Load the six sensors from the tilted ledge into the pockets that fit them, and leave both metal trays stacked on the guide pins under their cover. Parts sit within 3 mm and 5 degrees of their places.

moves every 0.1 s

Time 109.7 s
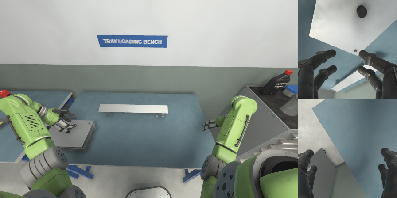C546 R605653328500600500411500546126t518426647i518574647m482574647r482426647e564617268 L382642335536591521452499588044t518530646i518470647m482470647r482530647e414607270

L505497499
hold
hold
hold
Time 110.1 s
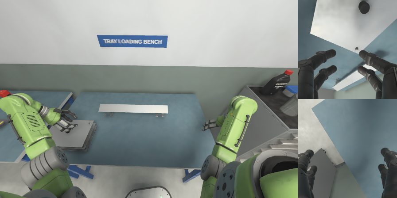C546 R605653328500600500411500546126t518426647i518574647m482574647r482426647e565617268 L385641335536591520453499588044t518530646i518470647m482470647r482530647e414606270

hold
hold
L500500499
hold
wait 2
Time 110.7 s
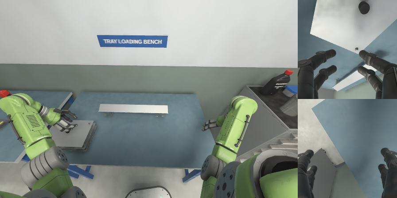C546 R605653328500600500411500546126t518426647i518574647m482574647r482426647e565617268 L384642335536591520453499588044t518530646i518470647m482470647r482530647e414607270

hold
hold
hold
hold
